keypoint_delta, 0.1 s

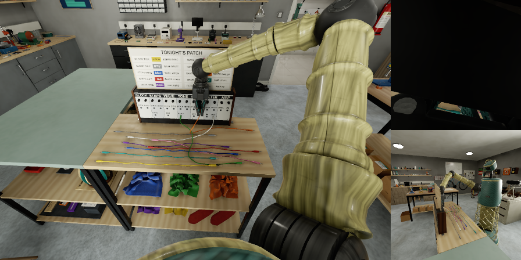R 27 501 749, 0 100 -1, 100 0 -5, 8. Base. Head -37 40. Camera 623, 0 65 76, 100 0 0

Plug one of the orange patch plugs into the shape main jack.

R500500501481500504521500502 B500500500
